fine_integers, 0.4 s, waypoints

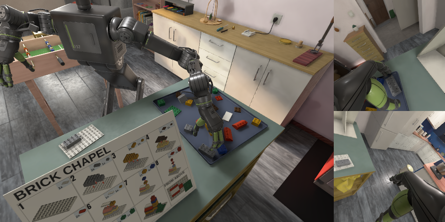R 379 -129 227, 0 0 -100, 100 0 0, 96, tips 15 -12 123, 21 106 124, 4 106 125, -13 107 122, -28 104 102. L 411 640 72, 17 -11 -98, -57 -82 -1, 72, tips 15 -4 125, 24 -90 125, 6 -90 126, -10 -40 66, -21 -39 60. Base. Camera 859 588 626, -71 -16 -69, -22 98 1
37937,-12950,22654,22215,22208,-37,9600,1495,-1203,12306,2111,10564,12424,395,10632,12533,-1254,10667,12163,-2815,10435,10223,41062,63965,7174,29294,-9181,3078,7156,1473,-358,12451,2359,-9017,12532,604,-9010,12552,-977,-4046,6590,-2149,-3889,5979,0,0,0

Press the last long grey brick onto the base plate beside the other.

37927,-12949,22648,22215,22211,-43,9600,1492,-1200,12307,2113,10562,12425,393,10631,12533,-1256,10666,12164,-2816,10434,10224,41821,66493,5088,29876,-7290,3336,7169,1486,-372,12486,2355,-9021,12607,600,-9028,12554,-990,-4042,6526,-2111,-3927,5914,-1,-1,0
